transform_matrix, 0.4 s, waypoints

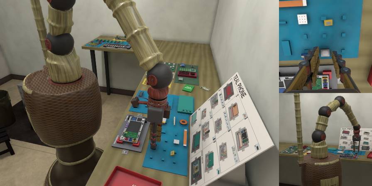R 249 -551 45, 0 0 -100, -67 -74 0, 30. Camera -65 -991 577, 42 75 -51, 88 -48 2
matrix: 0.739 -0.673 -0.002 0.249 -0.673 -0.739 0.004 -0.551 -0.004 -0.002 -1.000 0.045; gripper: 0.030

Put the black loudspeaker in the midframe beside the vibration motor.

matrix: 0.740 -0.673 -0.002 0.250 -0.673 -0.740 0.000 -0.551 -0.001 0.002 -1.000 0.030
